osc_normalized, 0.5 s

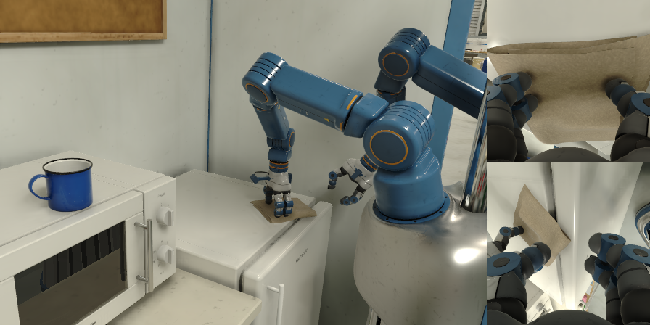R 433 57 930, 32 49 -81, -63 -53 -57, 38, tips 0 -31 116, 15 30 117, -15 30 118. L 488 250 876, -1 1 -100, 100 8 0, 77, tips 0 51 116, 15 -48 118, -15 -48 118. Camera -715 722 1426, 91 -27 -31, -27 -96 5

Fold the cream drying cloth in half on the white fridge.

[0.000, 0.000, 0.000, 0.000, 0.000, 0.000, 0.34, 0.000, 0.000, 0.000, 0.000, 0.000, 0.000, 0.000, 0.000, 0.000, -0.001, -0.035, 0.002, -0.010, 0.001, -0.249, -0.01, 0.000, -0.069, -0.008, -0.004, 0.069, -0.008, 0.000, 0.050, -0.006]
